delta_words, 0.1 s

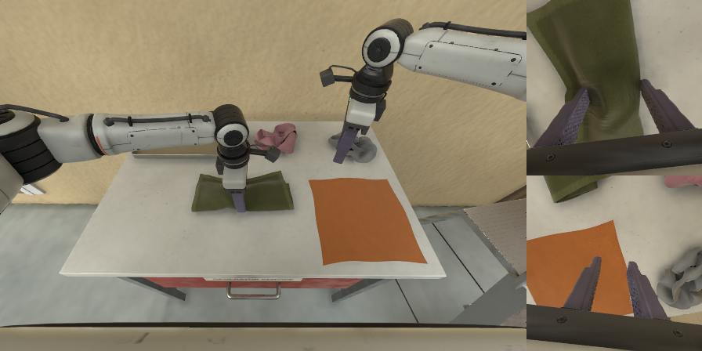R 207 389 384, 0 100 1, 35 -1 94, 39. L -61 497 317, 0 100 6, 0 6 -100, 78. Base. Head 0 52. Camera 1331, 0 79 62, 100 0 0

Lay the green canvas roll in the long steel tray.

L down 11 tipaway 0 B500500500 E500501
